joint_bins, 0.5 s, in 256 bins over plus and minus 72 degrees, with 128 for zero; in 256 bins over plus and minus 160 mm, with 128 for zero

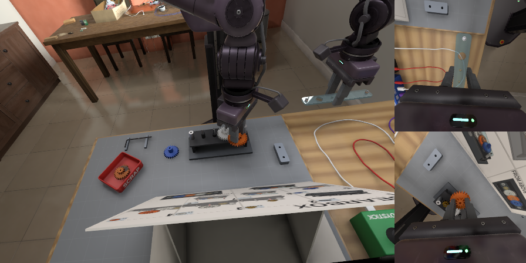R joints 104 5 -113 81 -70 17 110, 502 14 130, 1 0 -100, 83 -56 0, 21. L joints 124 63 -131 122 -73 7 59, 397 288 140, 0 -1 -100, -100 -8 0, 29. Torso joints 729. Base. Camera 831 -26 523, -66 -13 -74, -3 99 -14

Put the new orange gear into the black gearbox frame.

130 151 129 161 128 117 133 1 128 128 128 128 129 128 127 0 129 128 128 128
